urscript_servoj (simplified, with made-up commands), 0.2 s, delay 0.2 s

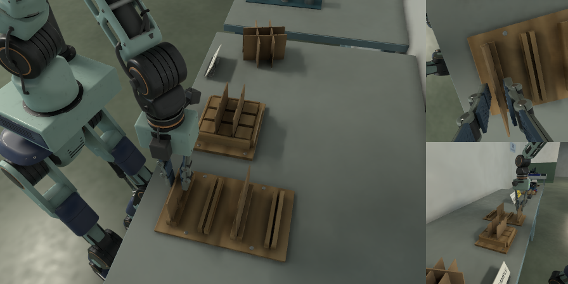R joints -15 18 -27 116 11 48 58, 441 -60 93, 0 0 -100, 97 24 0, 22. Torso joints 356. Camera 722 -378 697, -33 55 -76, 88 48 -3
servoj([-0.2552, 0.3185, -0.4626, 2.0267, 0.1886, 0.8383, 1.0120])
rq_move(214)
set_torso([0.356])

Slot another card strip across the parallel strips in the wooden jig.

servoj([-0.2627, 0.3251, -0.4719, 2.0311, 0.1992, 0.8286, 1.0019])
rq_move(255)
